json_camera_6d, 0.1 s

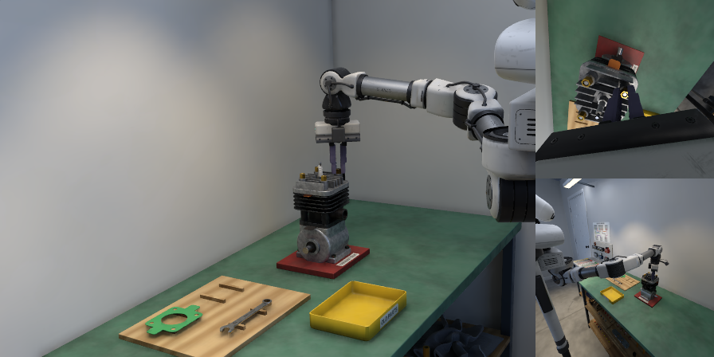R 181 -26 1822, 5 97 25, 100 -4 -4, 12. Base. Camera 680, -6 -97 -25
{"arm": {"position": [0.181, -0.026, 1.822], "rotation": [0.032, -0.250, 0.968, 0.998, -0.039, -0.044], "gripper": 0.012}, "base": [0.000, 0.000, 0.000]}

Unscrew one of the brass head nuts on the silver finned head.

{"arm": {"position": [0.182, -0.026, 1.822], "rotation": [-0.479, -0.192, 0.857, 0.877, -0.159, 0.454], "gripper": 0.000}, "base": [0.000, 0.000, 0.000]}
